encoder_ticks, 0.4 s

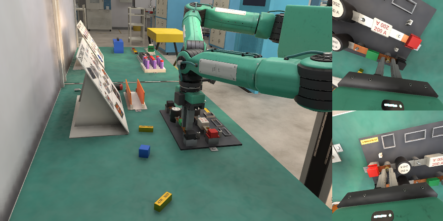R joints 97 30 -109 107 -89 74 76, 534 -94 854, 0 0 -100, 0 100 0, 9. L joints 84 28 -91 94 84 -86 79, 601 90 853, 0 0 -100, -21 98 0, 18. Torso joints 571. Base. Camera 863 861 1229, -22 -90 -38, -97 22 4
3150,2391,813,3270,1033,2887,2915,9,3000,2366,1009,3119,3001,1068,2946,18,571,0,0,2048

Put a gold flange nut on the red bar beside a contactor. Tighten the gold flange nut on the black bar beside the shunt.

3154,2397,804,3280,1030,2881,3506,0,2987,2367,1026,3120,2993,1057,3564,18,571,0,0,2048
